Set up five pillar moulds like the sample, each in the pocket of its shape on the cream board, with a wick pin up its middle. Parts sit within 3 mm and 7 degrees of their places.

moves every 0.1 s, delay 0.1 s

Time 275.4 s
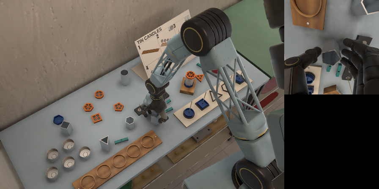C553 R513812448500600500431500573054t500460676i530538678m500538678r470537678e542637414

Rt500502500i500498500m500498500r500498500
Rt500505500i500495500m500495500r500495500
Ri500495500m500495500r500495500
Rt500505500i500495500m500495500r500495500
Rt500505500i500495500m500496500r500496500
Rt500503500i500499500m500498500r500499500
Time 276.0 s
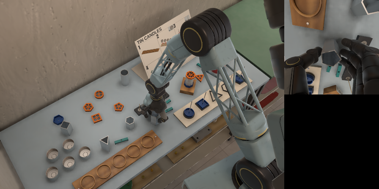C553 R512812448500600500431500573045t500464676i530533678m500533678r470533678e542637414

Rt500505498i500498499m500497499r500498499
Rt500504499
Rt500505499i500498500m500495499r500497500
hold
hold
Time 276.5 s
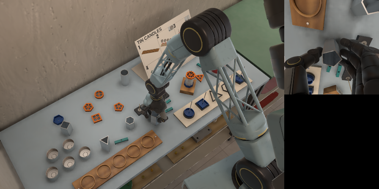C553 R512812448500600500431500573042t500467675i530529677m500533678r470529678e542637414

Ri500499500m500494499r500499500
Rt500504499
Ri500499500
R501495501
R502486502
R509475508
R519466517
R530464526
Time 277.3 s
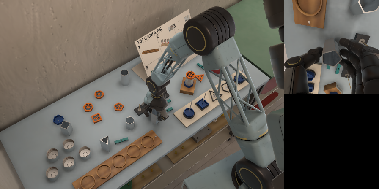C553 R514807449500600500431500573042t500467676i530528678m500533678r470528678e545634412

R537467532
R541473534499501500500
R543476536
R545479536500502500500
R546480535
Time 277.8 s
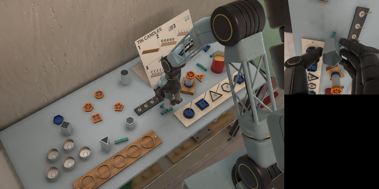C553 R532792464500600500432500573042t500467676i530528678m500533678r470528678e564625412

R547482534500502500500
R548483534
R549484533500502499500
R549485531500502499500
R550484531500503500500
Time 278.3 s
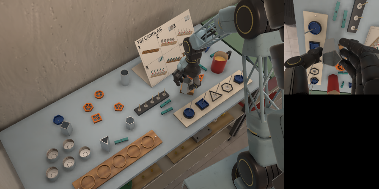C553 R556783481500600500434500575042t500467676i530528678m500533678r470528678e580623414

R551484530500503500500
R552484529
R551485528500502500500
R551485527500502500500
R553485526500502499500
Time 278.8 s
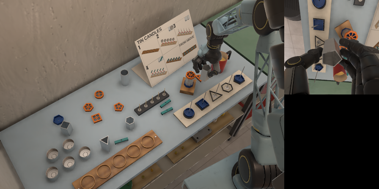C553 R582775495500600500437500578042t500467676i530528678m500533678r470528678e593623416

R553484525501502499500
R553485524501502500500
R555486523500502500500
R556488522500502500500
R556489521
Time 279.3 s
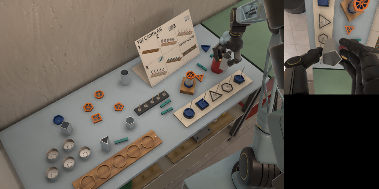C553 R609767508500600500440500580042t500467676i530528678m500533678r470528678e605625419

R556491520
R556497519500501499500
R553505517
R542512513
R526517507501501500500
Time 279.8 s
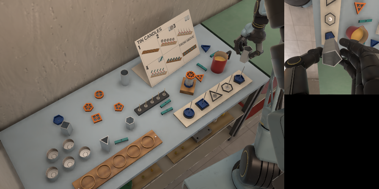C553 R637765517500600499442501581042t500467676i530528678m500533678r470528678e618631424

R510516503
R502508501
R499502500
hold
hold
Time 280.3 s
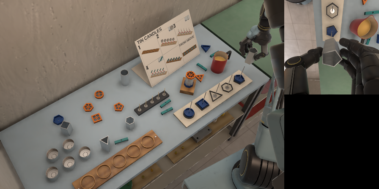C553 R644770519500600500442500582042t500467676i530528678m500533678r470528678e622636427

R496503497
R493507494501500500500
R491513493502500501500
R491517494
R495524496
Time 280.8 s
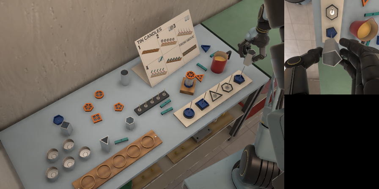C553 R642773517500600501442499582042t500467676i530528678m500533678r470528678e621635427

R497530498
R500535500
R500537500
R500539499
R500538499
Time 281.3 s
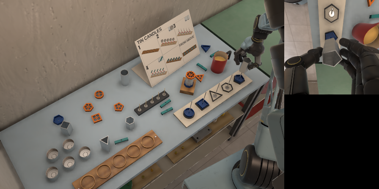C553 R640789517499600502442498582042t500467676i530528678m500533678r470528678e622642433

R500532500
R500524500
R500517500
R500512499
R500509500
